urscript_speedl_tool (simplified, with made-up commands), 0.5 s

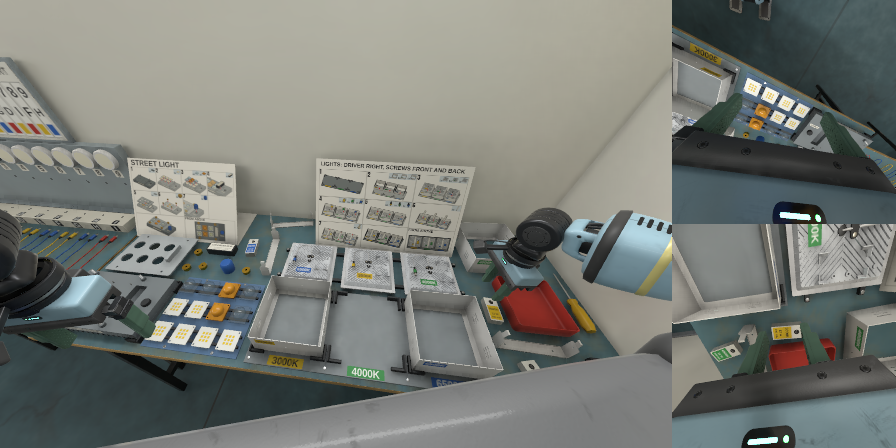R 406 510 323, -1 100 1, 3 -1 100, 44. L -368 371 149, 0 100 1, -99 0 -13, 110. Base. Head -8 42. Camera 637, 0 67 74, 100 0 0

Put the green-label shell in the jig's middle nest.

right: speedl(in_tool([-0.180, 0.139, 0.007, 0.03, 0.00, 0.14]), a=5)
right: rq_move(152)
left: speedl(in_tool([0.000, 0.000, 0.000, 0.00, 0.00, 0.00]), a=5)
left: rq_move(0)
set_base([0.000, 0.000, 0.000])
set_head([0.00, 0.00])
